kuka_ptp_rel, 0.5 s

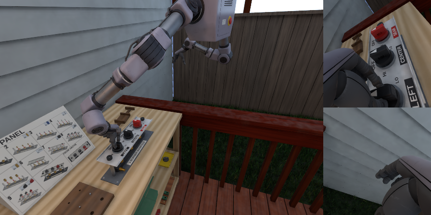R joints -13 21 129 14 -78 13, 400 -329 285, 0 0 -100, 100 0 0, 96, tips 15 -12 123, 26 105 124, 5 106 125, -16 106 122, -40 102 103. L joints -32 67 59 133 -62 -118, 163 637 146, 0 0 -100, -55 83 0, 5, tips 15 -30 124, 21 -56 126, 5 -45 63, -12 -43 56, -28 -40 51. Torso joints 693. Base. Camera -401 993 686, 53 -69 -49, -80 -59 -4

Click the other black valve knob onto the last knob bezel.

R: PTP_REL {A1 -0.01, A2 0.27, A3 0.08, A4 0.14, A5 -0.04, A6 0.18}
L: PTP_REL {A1 2.09, A2 -1.60, A3 -1.43, A4 -2.37, A5 -0.97, A6 0.06}
L: GRIP(0.0)
L: SET_thumb({thumb_x -2.4, thumb_y 0.9, thumb_z -0.2})
